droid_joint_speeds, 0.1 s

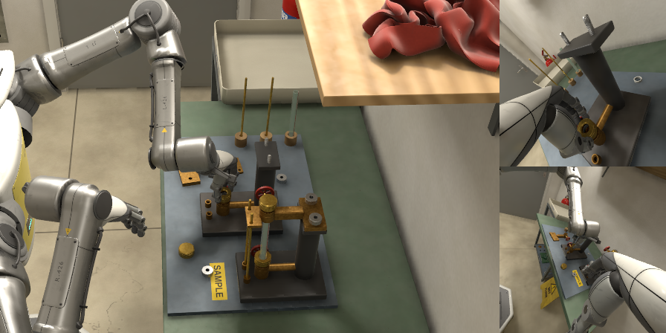R joints 44 89 14 131 -63 93 -153, 312 -261 298, 0 0 -100, 79 61 0, 104, tips 9 -10 133, 25 112 135, 7 113 135, -11 113 131. L joints 113 36 -101 117 90 -93 156, 583 50 101, 1 0 -100, -54 -84 0, 30, tips 14 -26 134, 26 -72 136, 7 -72 135, -11 -46 60. Torso joints 627. Base. Camera 385 -1308 1472, 14 72 -68, 99 -14 5

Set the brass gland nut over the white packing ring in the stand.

[0.00, 0.00, 0.01, 0.00, 0.00, 0.01, 0.00, 0.00, 0.000, 0.000, 0.000, 0.000, 0.000, 0.000, 0.000, 0.000, 0.000, 0.000, 0.000, 0.000, -0.01, 0.42, -0.21, 0.57, -1.04, 0.67, -1.11, 0.85, 0.000, 0.000, 0.000, 0.000, 0.000, 0.000, 0.000, 0.000, 0.000, 0.000, 0.000, 0.000, -0.002, 0.000, 0.000, 0.00]
